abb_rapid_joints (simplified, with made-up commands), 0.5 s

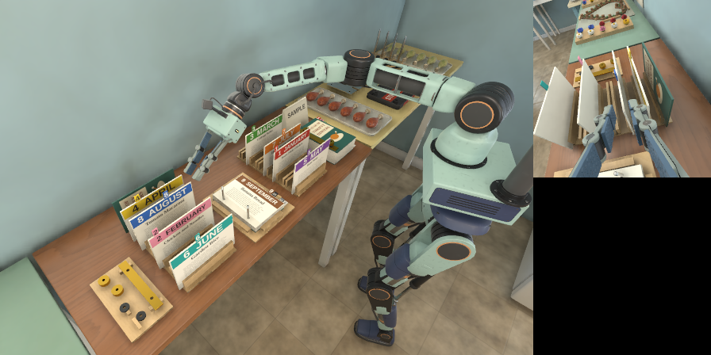R joints 25 91 90 73 114 -43 -31, 711 322 160, 29 73 -61, 93 -37 0, 24. Torso joints 431. Base. Camera 317 851 744, 24 -68 -69, -94 -35 2
MoveAbsJ [24.8,90.9,90.3,72.7,113.5,-42.5,-31.5], v10, fine, tool0;
g_MoveTo 24.0;
Set_torso [430.8];
Set_base [0.0,0.0,0.0];

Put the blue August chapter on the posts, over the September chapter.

MoveAbsJ [20.8,93.1,88.6,68.7,112.2,-40.1,-32.2], v100, fine, tool0;
Set_base [-0.1,0.0,0.0];
